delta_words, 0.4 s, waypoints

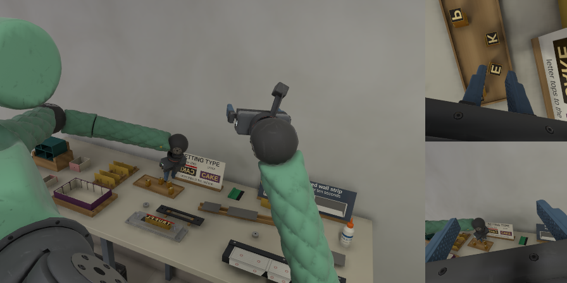R 114 267 747, -6 7 100, 100 5 5, 110. L -164 789 1265, -21 94 27, 79 0 62, 28. Camera 859, 2 43 90, 100 -4 0

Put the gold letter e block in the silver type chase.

R right 1 tipaway 0 L left 1 down 6 away 2 cw 1
